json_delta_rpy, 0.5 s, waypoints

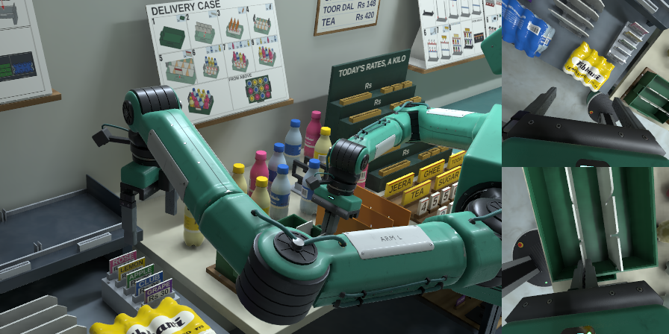R 444 -83 71, 7 19 -98, 94 -34 0, 2. L 600 421 308, 0 0 -100, 0 -100 0, 110. Base. Camera 30 1241 901, 39 -81 -43, -89 -46 7

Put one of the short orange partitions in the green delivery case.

{"right": {"position": {"x": 0.4, "y": -0.3, "z": 10.2}, "grip": 0.18}, "left": {"position": {"x": 0.3, "y": -0.1, "z": 0.0}}}
